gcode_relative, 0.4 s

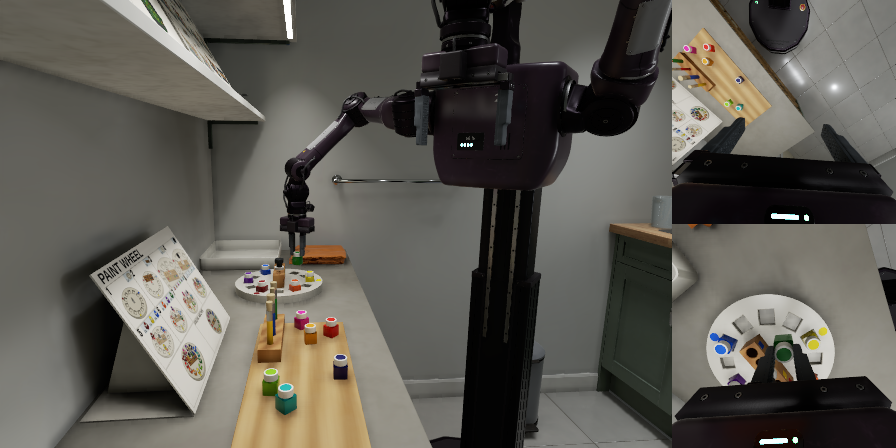R 100 -634 115, 0 1 -100, -29 96 0, 25. L 490 82 487, 0 0 -100, 0 100 0, 110. Base. Camera 1091 334 470, -77 -62 -18, -63 78 1

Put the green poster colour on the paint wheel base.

T1 G91 G1 X-22.5 Y-35.9 Z-33.9 A0.1 B0.0 C-1.3 S0.2
